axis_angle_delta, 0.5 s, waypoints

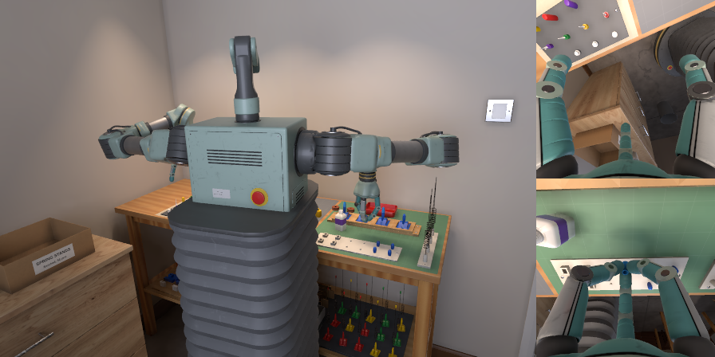R 461 -254 889, 0 0 -100, -62 -78 0, 5, tips 0 -11 145, 9 5 145, -8 5 146. L 374 439 1038, 0 0 -100, 0 -100 0, 142, tips 0 82 147, 71 -41 147, -71 -41 147. Base. Camera -825 -401 1446, 88 37 -30, 37 -93 -5

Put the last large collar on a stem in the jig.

right position: 8.7 -10.1 2.0; rotation: -0.27 -0.10 -0.96 0.9; gripper: 0.0; thumb: 0.0 1.1 -0.6; index: -1.5 -0.8 -0.9; middle: 1.6 -0.9 -1.1
left rotation: 0.99 0.08 0.10 0.1
base: 0.0 0.0 0.0
